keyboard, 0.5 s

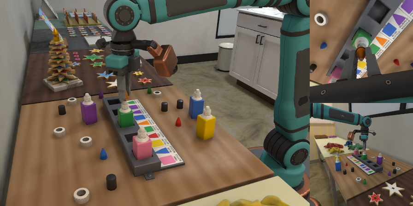R -84 317 705, 0 100 0, 40 0 92, 17. Base. Camera 454, 1 44 90, 100 -2 0

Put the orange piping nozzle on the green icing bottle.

> a1 f4 w1 x3
